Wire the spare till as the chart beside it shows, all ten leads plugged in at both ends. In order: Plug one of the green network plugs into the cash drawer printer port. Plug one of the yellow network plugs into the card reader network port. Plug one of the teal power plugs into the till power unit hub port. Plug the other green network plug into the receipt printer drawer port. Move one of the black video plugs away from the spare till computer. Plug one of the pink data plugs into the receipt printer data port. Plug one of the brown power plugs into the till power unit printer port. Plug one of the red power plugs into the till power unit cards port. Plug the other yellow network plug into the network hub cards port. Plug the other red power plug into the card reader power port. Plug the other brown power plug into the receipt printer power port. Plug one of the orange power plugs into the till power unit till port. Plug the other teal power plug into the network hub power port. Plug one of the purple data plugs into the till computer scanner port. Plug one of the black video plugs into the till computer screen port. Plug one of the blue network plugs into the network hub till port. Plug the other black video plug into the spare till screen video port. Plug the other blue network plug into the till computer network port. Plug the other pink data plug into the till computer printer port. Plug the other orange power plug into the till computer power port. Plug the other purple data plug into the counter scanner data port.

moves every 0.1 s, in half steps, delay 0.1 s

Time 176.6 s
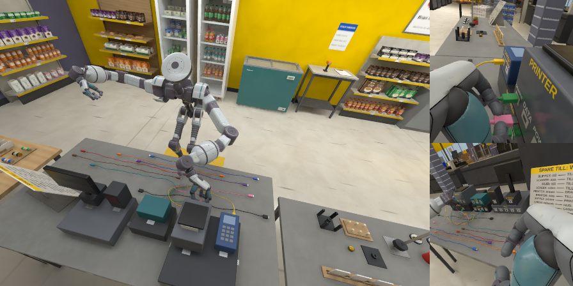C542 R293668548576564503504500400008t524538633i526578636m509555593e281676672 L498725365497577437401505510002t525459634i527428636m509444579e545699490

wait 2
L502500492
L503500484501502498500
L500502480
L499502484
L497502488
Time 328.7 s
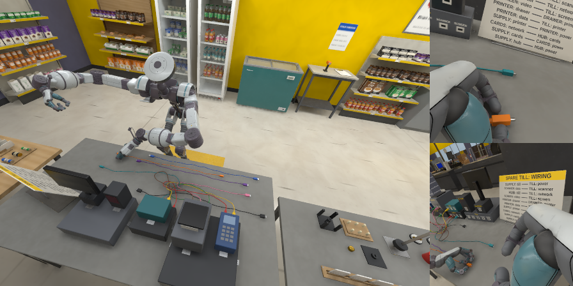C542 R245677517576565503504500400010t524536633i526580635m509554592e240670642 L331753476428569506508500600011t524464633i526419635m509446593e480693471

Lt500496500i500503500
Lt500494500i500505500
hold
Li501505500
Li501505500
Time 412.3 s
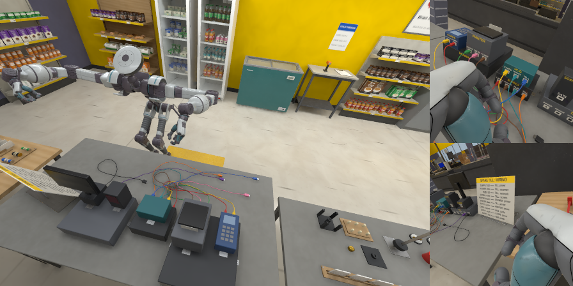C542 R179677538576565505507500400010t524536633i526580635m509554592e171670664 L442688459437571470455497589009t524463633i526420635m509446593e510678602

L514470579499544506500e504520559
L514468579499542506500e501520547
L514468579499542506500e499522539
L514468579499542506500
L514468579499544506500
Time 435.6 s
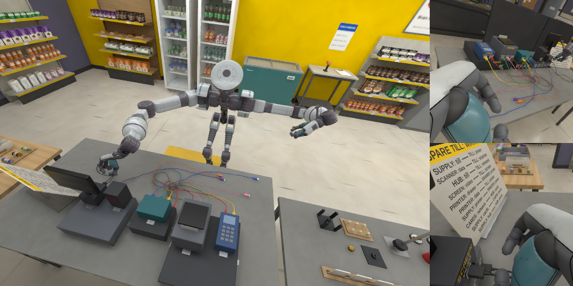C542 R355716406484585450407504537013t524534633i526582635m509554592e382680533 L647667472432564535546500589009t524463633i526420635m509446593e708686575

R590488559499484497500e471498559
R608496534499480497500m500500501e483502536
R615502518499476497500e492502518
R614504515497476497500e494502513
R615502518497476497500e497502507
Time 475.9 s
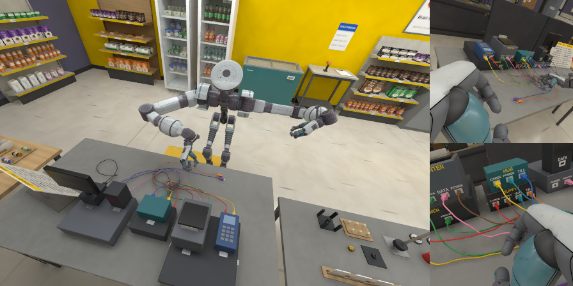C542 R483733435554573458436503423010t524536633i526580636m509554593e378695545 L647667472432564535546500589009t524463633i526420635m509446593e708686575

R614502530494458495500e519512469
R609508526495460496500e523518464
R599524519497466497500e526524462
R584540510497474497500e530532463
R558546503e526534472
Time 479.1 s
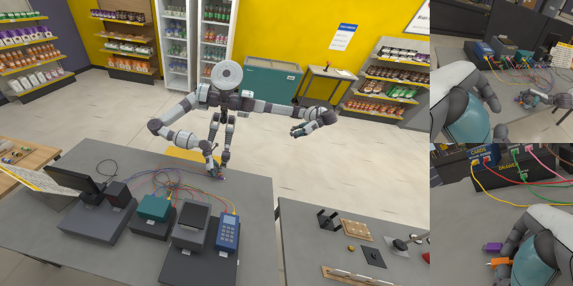C542 R530753439568570476467499406003t524542633i526576635m509554593e397716523 L647667472432564535546500589009t524463633i526420635m509446593e708687575

Rt500503500
hold
Rt500503500
Rt500503500
hold
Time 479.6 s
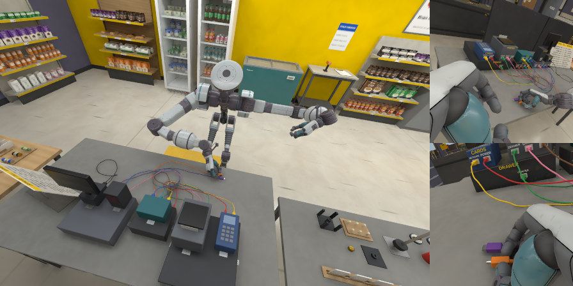C542 R530753439568570476467499406001t524545633i526578635m509554593e397716523 L647667472432564535546500589009t524463633i526420635m509446593e708687575

Rt500498500
Rt501506496i502491496m500500498
Rt502515491i503483492m500499496
Rt503522487i504478488
Rm500500496
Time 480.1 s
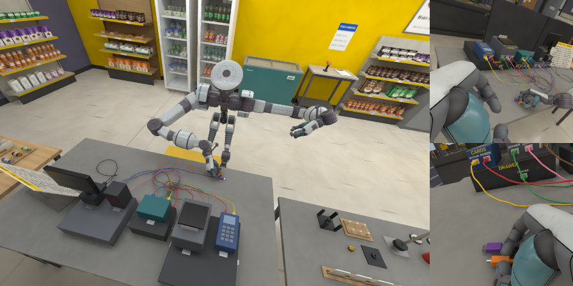C542 R530754439568570476467499406000t525547632i527576634m509554592e397716524 L647667472432564535546500589009t524463633i526420635m509446593e708687575

R500494500m500500496
R500474500t503522487i503479488m500500496e499482493
R498452499m500500496e496468489
R494436499500502500500m500500496e493460490
R483426499500504500500e486456496
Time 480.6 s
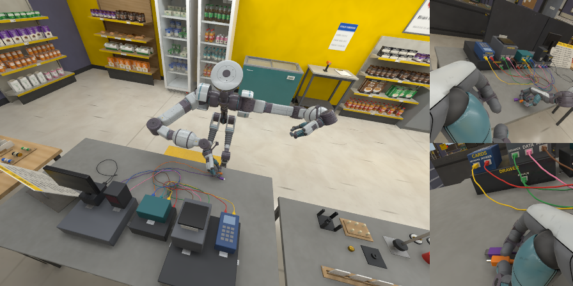C542 R530749439568569476466500406000t524547633i527576635m508554586e397713523 L647667472432564535546500589009t524463633i526420635m509446593e708687575

R467416500500508500500m500500496e478450505
R453408498500512500500e473444512
R443402500502514501500e467438518
R436402499502516501500m500501498e468438521
R431406497500516500500e468440527
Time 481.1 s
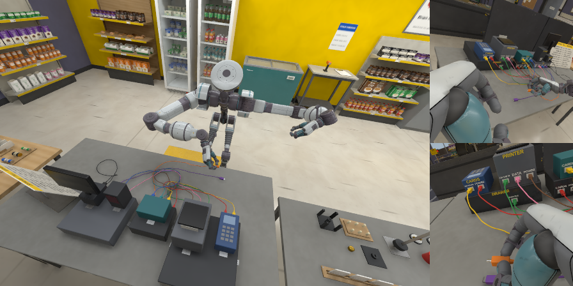C542 R521727439566569470459500409000t524547633i527576635m508554580e391700524 L647667472432564535546500589009t524463633i526420635m509446593e708686575

R425412496500518500500e467446533
R417420495500522500500e467450538
R408432495501526503500e468456540
R400446492501530503500e467466544
R394460491500532500500e472474547
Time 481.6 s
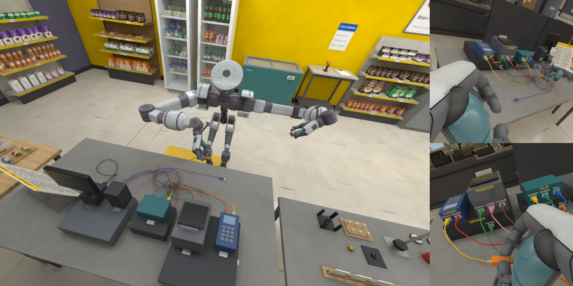C542 R501706438560569459443500418000t524547633i527576635m508555579e383687533 L647667472432564535546500589009t524463633i526420635m509446593e708686575

R390472489500534500500e471482548
R388482490502534501500e476486546
R389490488501536503500e475490544
R388494486499536502500e482492538
R388496486499536502500e483494536
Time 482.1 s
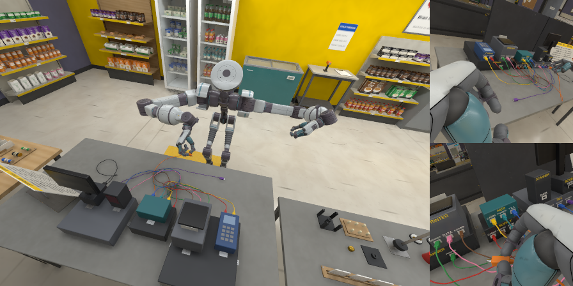C542 R470699435544569443420500440000t524547633i527576635m508555579e375682548 L647667472432564535546500589009t524463633i526420635m509446593e708687575

R389500482502536501500e487496529
R391508479502536501500e493500519
R394520471504536502500e496504509
R400530467503534503500e499508502
R407542462503532503500e504512491
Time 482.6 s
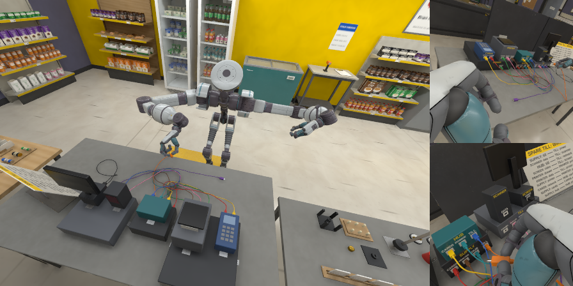C542 R444700430527570434407501464000t524547633i527576635m508555579e373681553 L647667472432564535546500589009t524463633i526420635m509446593e708686575

R414550456504530502500
R422560453505530503500
R428564451505528503500
R433568449505526503500e516520465
R433568449505524503500e519518463
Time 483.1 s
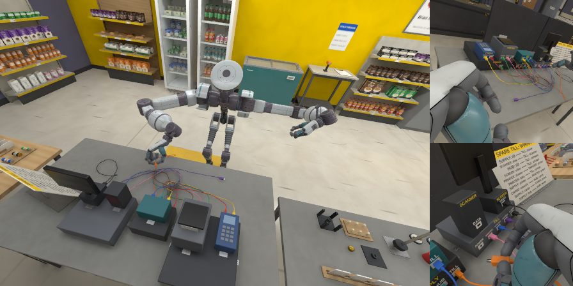C542 R421712420509573432401501488000t524547633i527576635m508555579e375686549 L647667472432564535546500589009t524463633i526420635m509446593e708687575

R437568451505524503500e520518461
R439568450505526503500
R446566449505524503500
R457562449506522501500
R466556454505522503500
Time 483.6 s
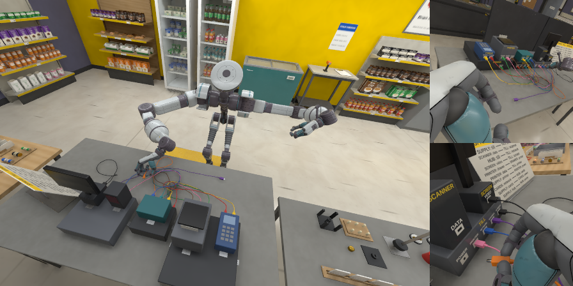C542 R403730406493577436401500511000t524547633i527576635m508555579e381692536 L647667472432564535546500589009t524463633i526420635m509446593e708687575

R474552455505522503500e539518443
R482548457505520503500
R484544458505518503500
R487544461505516503500
R488538459504514502500
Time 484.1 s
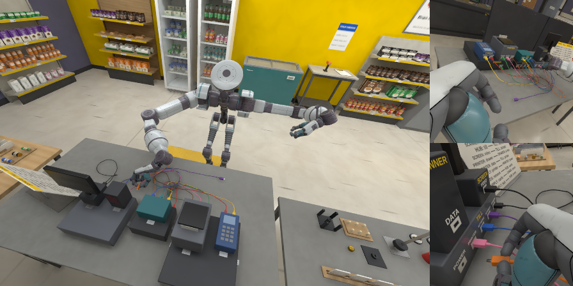C542 R396743396482580443404499528000t524547633i527576635m508555579e391697523 L647667472432564535546500589009t524463633i526420635m509446593e708686575

R491530463502512501500
R494518466e528502467
R496508476
hold
hold
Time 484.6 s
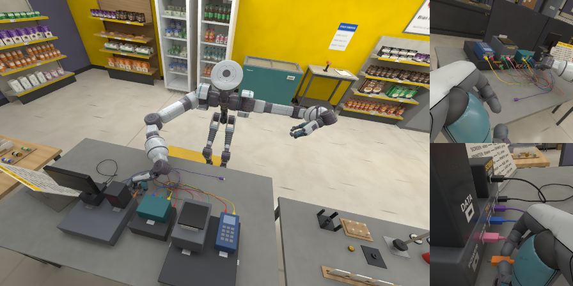C542 R394748388478581445406498534000t524547633i527576635m508555579e398698516 L647667472432564535546500589009t524463633i526420635m509446593e708687575

R500500500
hold
hold
R506498496497502501500
R508496493494504499500
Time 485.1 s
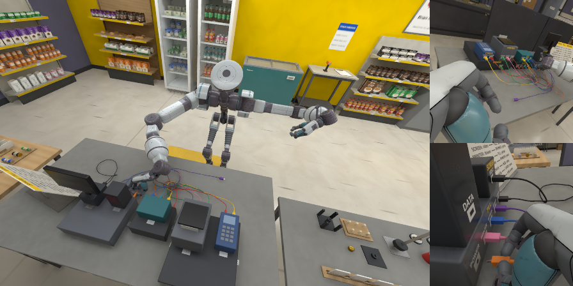C542 R394748388478581445406498534000t524547633i527576635m508555579e398698516 L647667472432564535546500589009t524463633i526420635m509446593e708687575

R508496488
R500498485
R498500486499500502500
R497500488
R498500490
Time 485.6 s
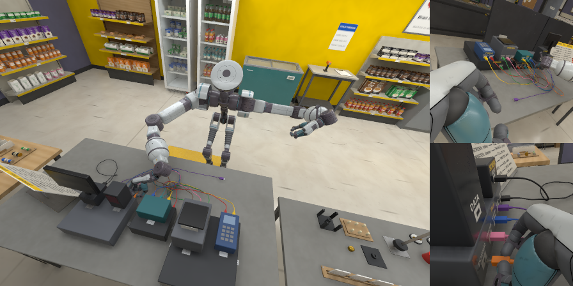C542 R395748385477579443407499536000t524547633i527576635m508555579e400699514 L647667472432564535546500589009t524463633i526420635m509446593e708687575

R498500490
R499500493
hold
hold
R499500493
R500500491
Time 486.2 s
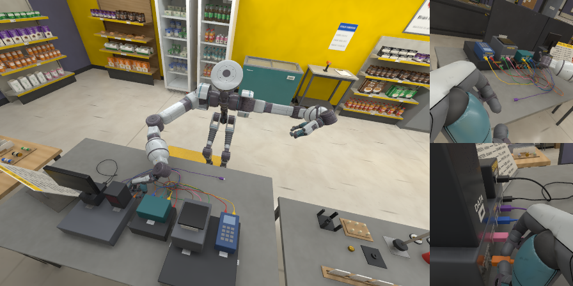C542 R394748384477579443407498536000t524547632i527576635m508555579e401699513 L647667472432564535546500589009t524463633i526420635m509446593e708687575

R500502487
R500502487
R498502486
R499502484
R499504484
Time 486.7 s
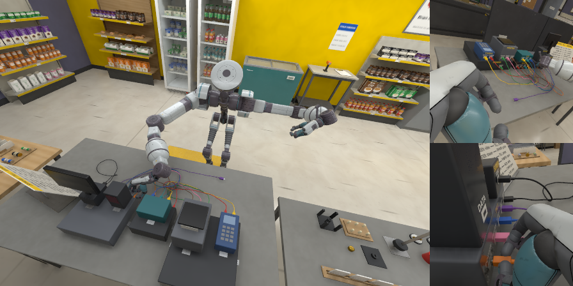C542 R394748383476579443407499536000t522548632i526576635m508555579e402699512 L647667473432564535546500589009t524463633i526420635m509446593e708687575

R499504482
R499504482
R499504482
hold
hold
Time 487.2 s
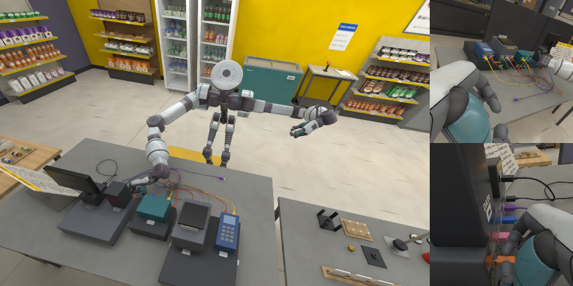C542 R394748380476579443407498536000t520548631i526576635m508555579e403699510 L647667473432564535546500589009t524463633i526420635m509446593e708687575

R502502496
R502502501
R502502505
R502502510e492496507
R503500508e493494506
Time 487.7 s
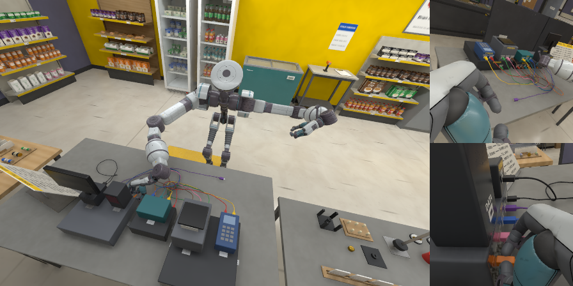C542 R394748381477579443407499536000t522548632i526576635m508555579e403699511 L647667472432564535545500589009t524463633i526420635m509446593e708687575

hold
hold
hold
hold
R502500505t503511494i502488494
Rt500501500i500499500
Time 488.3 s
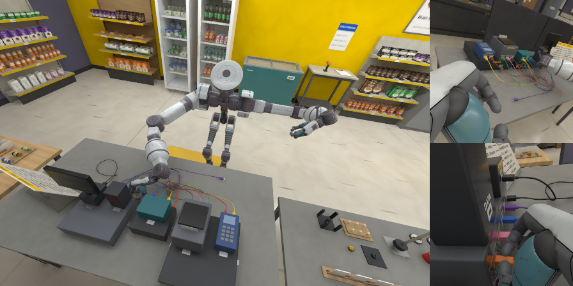C542 R394748381477579443407499536000t523548632i526576635m508555579e402699511 L647667472432564535546500589009t524463633i526420635m509446593e708687575

R502500505t500499500i500501500
hold
R501500503t500499499i500501499
R502498501t500499500i500501500
R501486503t500497500i500503500
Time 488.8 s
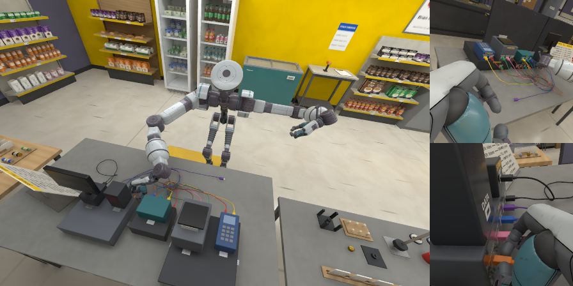C542 R394748382477579443407499536000t523546632i526578635m508555579e402699511 L647667472432564535546500589009t524463633i526420635m509446593e708687575

R502472505
R506458520m500500501
R511452538t501496500i500499499m500499506
R515448564i500498500m500500507e457476542
R516448584t501496501i500498500m500500507e445472556
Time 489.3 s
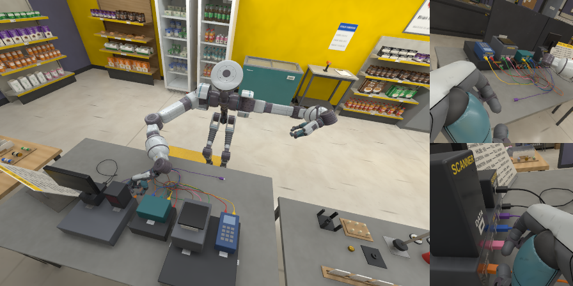C542 R397738389477579443407498536005t524541633i526579635m508554584e397695516 L647667472432564535546500589009t524463633i526420635m509446593e708687575

R524448597501496498500m500500507
R533452596501492498500m500500506
R556462585501484498500m500500505e459490556
R576476570501474498500e468490547
R592490549499466497500e474492538
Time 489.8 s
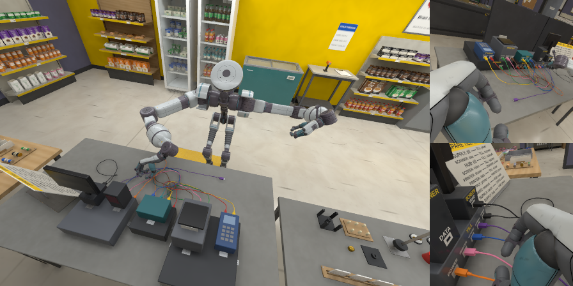C542 R408727411483578440403499526007t524539634i526578635m508554593e385691531 L647667472432564535546500589009t524463633i526420635m509446593e708686575

R598498536499462497500e479498532
R601502529497460497500e487502523
R601502529497458497500e487502523
R601502529497458497500e488502521
R602500527497458497500e493506515
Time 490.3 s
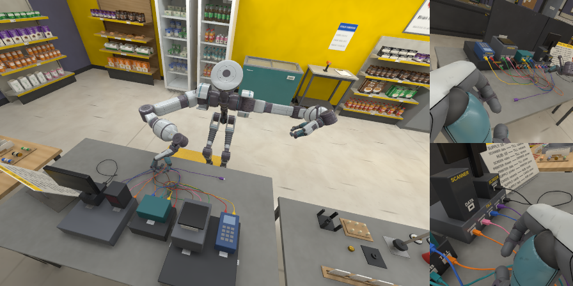C542 R434727418506576436400501492007t524539634i526578635m508555593e381691537 L647667472432564535546500589009t524463633i526420635m509446593e708687575

R600500526497458497500e494504513
R600502526497458497500e495504511
R600502526497458497500e497502507
R600502526497458497500e501504503
R600502526497458497500e498506504
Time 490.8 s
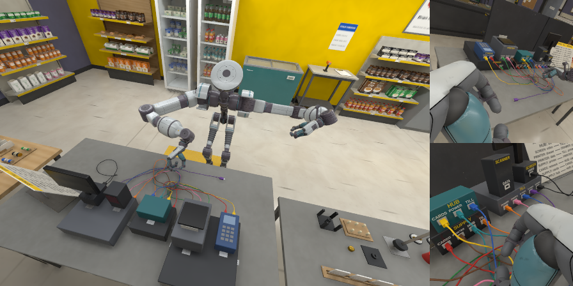C542 R461726425529575440409501458007t524539634i526578635m508555593e380692539 L647667472432564535546500589009t524463633i526420635m509446593e708687575

R601502524498458495500e503506497
R601502524498458495500e504506495
R601502524495458496500e506506492
R601500524495458496500e510506487
R603500525497458497500e513508482
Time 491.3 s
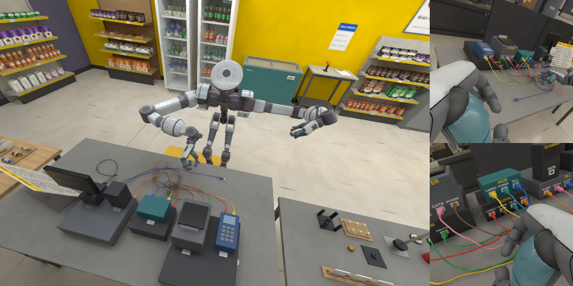C542 R484727431548572450427501432007t524539634i526578635m508555593e381693537 L647667472432564535546500589009t524463633i526420635m509446593e708686575

R604500523497458497500e514508478
R602506523497460497500e519510473
R597518518495462496500e521516472
R590534515497468497500e524526471
R571556508499476497500e526538477
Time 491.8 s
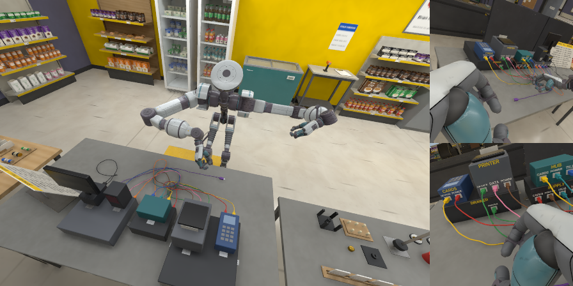C542 R510729436563570467453500412007t524539634i526578635m508555593e386696531 L647667472432564535546500589009t524463633i526420635m509446593e708687575

R551566499499486497500e524544482
R531564495e518540489
R518552495
R508526497
hold
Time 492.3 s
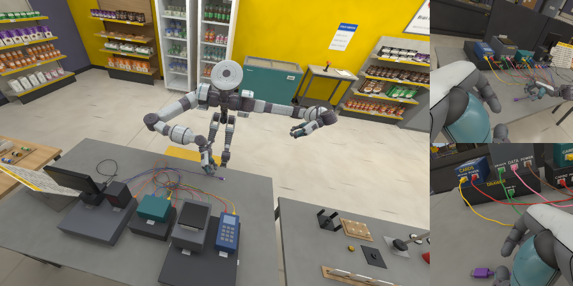C542 R520743436566570472461500408007t524539634i526578635m508555593e392706526 L647667472432564535546500589009t524463633i526420635m509446593e708687575

hold
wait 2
R517510492t500497500i500503500
R534518485t500495500i499505500
R549528481500498500500e539522463
R550530477e542522462
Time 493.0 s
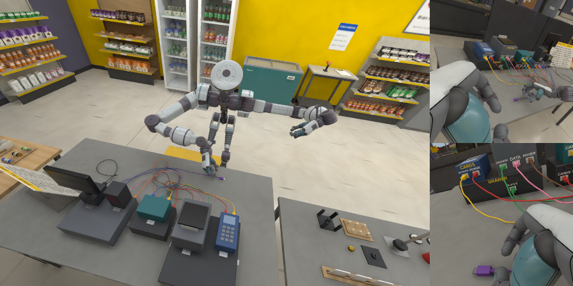C542 R523745435566570472461500408011t524536634i526581635m508555593e394708524 L646667472432564535546500589009t524463633i526420635m509446593e708687575

R544532481e537524468
R533534486e530526478
R519528491
R511522496
R503514499
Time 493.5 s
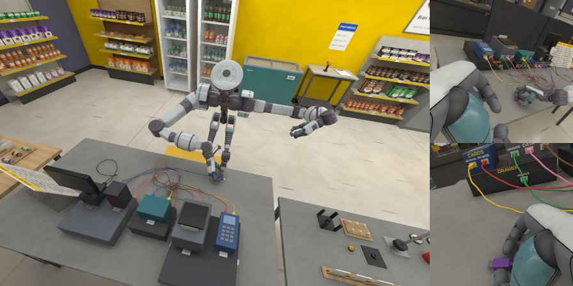C542 R533753430566570473462500408014t524534634i526583635m508555593e403714517 L647667472432564535546500589009t524463633i526420635m509446593e708687575

R500506500
hold
Rt499499500
hold
Rt499504500i500496500
Ri501495500
Ri501495500
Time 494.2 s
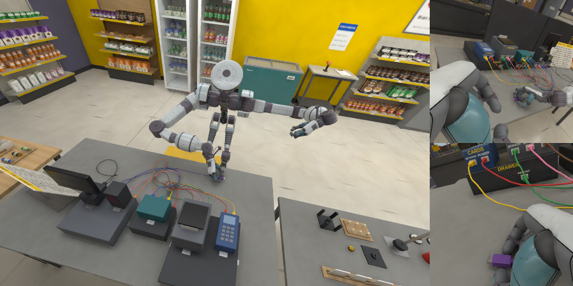C542 R533754430566570473462500408014t525534633i526582635m508555593e403715517 L647667472432564535546500589009t524463633i526420635m509446593e708687575

Rt500502500i501495500
Ri500495500
Rt499502500i500495500
Rt499502500i500495500
Rt499504500i500500499
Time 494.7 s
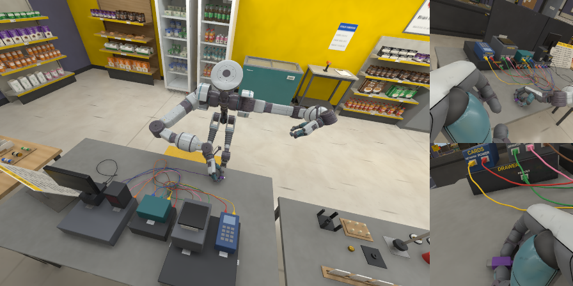C542 R533754430566570473462500408006t525538633i527575636m508554593e403715517 L647667472432564535546500589009t524463633i526420635m509446593e708687575

Rt500508496i502491495m500500499
Rt502517492i504482490m500500496
Rt503523487i505476486
Rm500500496
R500490500t502524487m500500496
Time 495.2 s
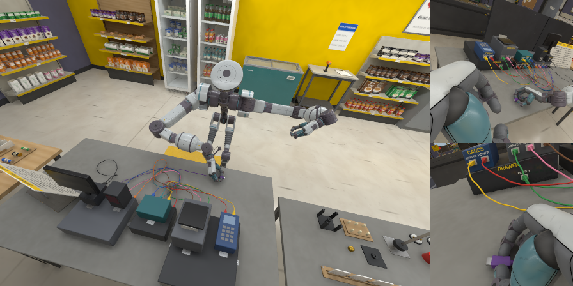C542 R533754430566570473462500408002t526540633i529572635m508555589e403715517 L647667472432564535546500589009t524463633i526420635m509446593e708687575

R500472500i504477486m500500496
R498450499t502522489i504478487m500500496e493470492
R493436501t502518491i504481489m500500496e488458492
R479424503500504500500t501514493i503485492m500500496e480452500
R459416508500508500500t501511495i502488494m500500496e471448511
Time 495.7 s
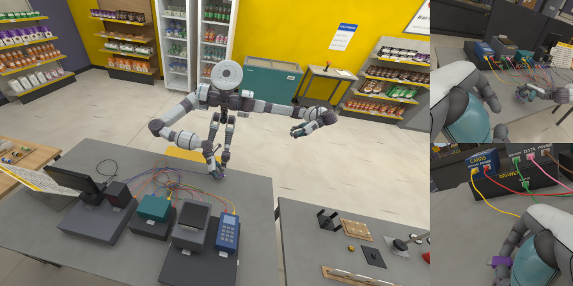C542 R533746430567569472462500408002t525541633i527572636m508555583e402710516 L647667472432564535546500589009t524463633i526420635m509446593e708687575

R444410512500510500500m500500497e461444522
R432408513502510501500t501514493i502486492m500501497e455442530
R426408512502512501500t501516492i503484491e455442536
R422412511500516500500t502519490i504482489e456442539
R416420510500518500500t502521489i504480487e454448547
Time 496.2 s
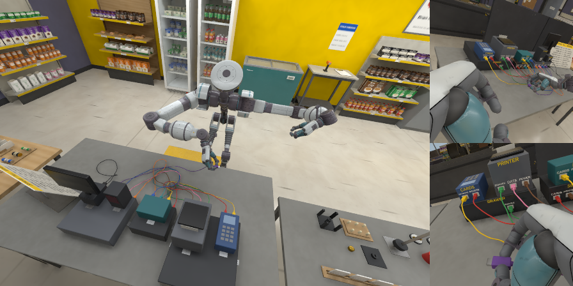C542 R519723433564569467454500411003t525541633i527572636m509556578e392697522 L647667472432564535546500589009t524463633i526420635m509446593e708687575

R406430508502520501500t503523488i505478486m500500501e460454550
R398442506502524501500t503524487i505477485e459462556
R391456503500528500500e463470558
R388468499499530502500e462478559
R387478497501532503500e469482554
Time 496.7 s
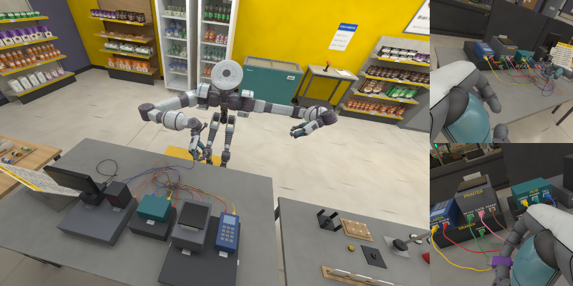C542 R494707435557569455437500422003t525541633i527572636m509556579e381686535 L647667472432564535546500589009t524463633i526420635m509446593e708686575

R385484496502532501500e473486554
R383488495500532500500e475488555
R383490495499534502500t503522488i505478486e474490552
R386490494499534502500t502519491i504481489m500500499e479490545
R387492492502534501500t501516492i503484491e485492537
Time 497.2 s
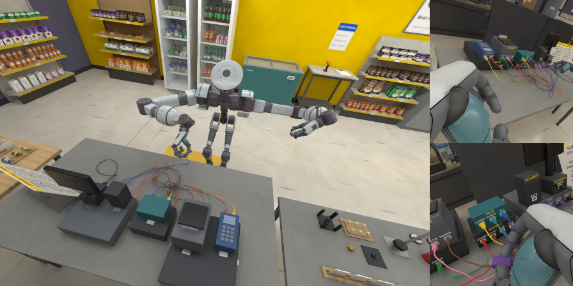C542 R461702434540569440417500445003t525541633i527572636m508556579e373682552 L646667472432564535545500589009t524463633i526420635m509446593e708687575

R388498486502534501500e488494530
R388506479504534502500e494498517
R394514473504534502500t502518491i504482489e496502509
R398520468504534502500t502521489i504480487e502504496
R403528462505532503500t503523488i505478486m500500501e504506486
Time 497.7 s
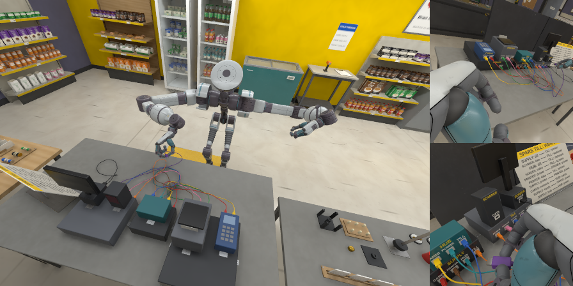C542 R435702430524570433405501468003t524541633i527572636m509556578e371681557 L647667472432564535545500589009t524463633i526420635m509446593e708687575

R408536456505532503500t503524487i505477485e510510474
R413540449505532503500e515514463
R419544447505530503500e517512459
R419546445507530503500
R425544443507530503500
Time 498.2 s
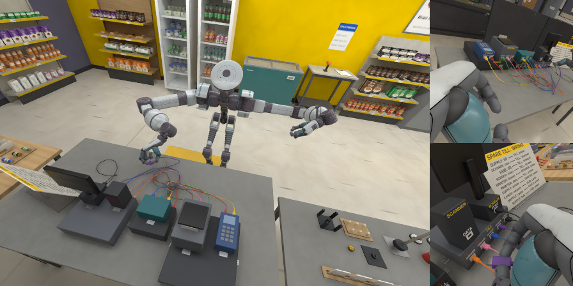C542 R411711419505574433400502494003t525541633i527572636m508556579e373683551 L647667472432564535546500589009t524463633i526420635m509446593e708687575

R435542441507528503500
R448540441507526503500e535514434
R461536442505526503500e539508430
R471530443505524503500e542506429
R479528444505522503500e544506428
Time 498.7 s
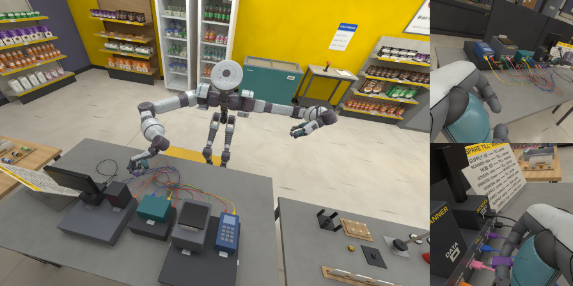C542 R394721405489578439402500518003t525541633i527572636m508556579e381687537 L646667472432565535546500589009t524463633i526420635m509446593e708686575

R483526446505520503500
R486522449505516503500
R490518454504512502500
R493512462
R496506474
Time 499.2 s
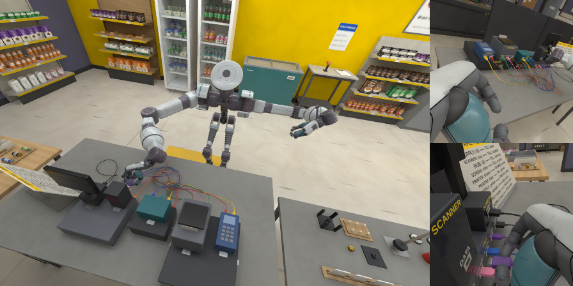C542 R388728393479581445406498533003t525541633i527572636m508556579e391689521 L647667472432564535546500589009t524463633i526420635m509446593e708687575

hold
R502500496t502520489i504480487m500500499
Rt501517492i503483491m500501498
R501500498t501513494i502487493m500501497
Rt501511495i499488494m500500499
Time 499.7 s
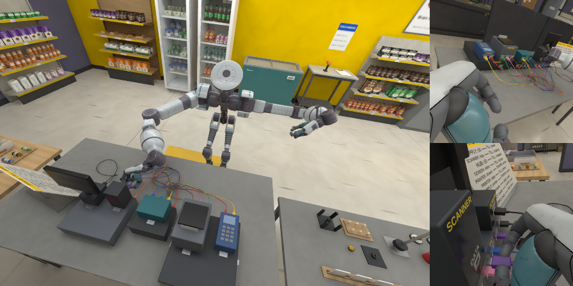C542 R388729390478581445406498534003t525541633i531572636m509556578e393689518 L647667472432564535546500589009t524463633i526420635m509446593e708687575

Rm500500501
hold
hold
hold
hold
R498500499504502495500
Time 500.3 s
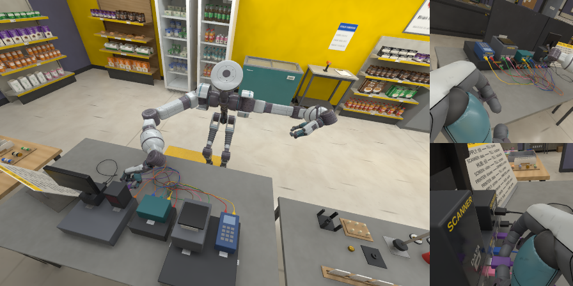C542 R388729389478581445406498534003t524540633i528572636m508557578e393689518 L647667472432564535546500589009t524463633i526420635m509446593e708687575

R497500497509504491500
R497498492509504491500
R499498488508504493500
R500500487
R497500483
